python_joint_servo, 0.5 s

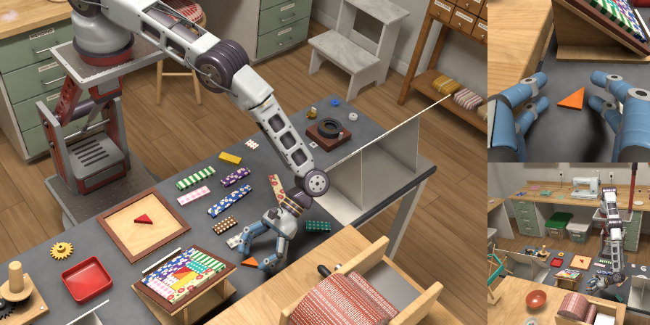R joints -18 95 40 122 -73 44, 829 14 39, 11 -82 -56, -99 -12 -1, 53, tips 18 -34 147, 18 35 146, -18 35 146, -18 -35 147. Torso joints 614. Base. Camera 1393 -540 1200, -53 46 -72, 62 78 5
arm.servo_j([-0.314, 1.654, 0.707, 2.124, -1.276, 0.771])
arm.gripper.move(0.053)
arm.move_thumb(0.018, -0.034, 0.147)
arm.move_index(0.018, 0.035, 0.146)
arm.move_middle(-0.018, 0.035, 0.146)
arm.move_ring(-0.018, -0.035, 0.147)
torso.move(0.614)
base.move(0.000, 0.000, 0.000)

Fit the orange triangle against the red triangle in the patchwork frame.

arm.servo_j([-0.313, 1.681, 0.672, 2.125, -1.280, 0.769])
arm.gripper.move(0.051)
arm.move_thumb(0.018, -0.033, 0.147)
arm.move_index(0.018, 0.033, 0.146)
arm.move_middle(-0.018, 0.033, 0.146)
arm.move_ring(-0.018, -0.033, 0.147)
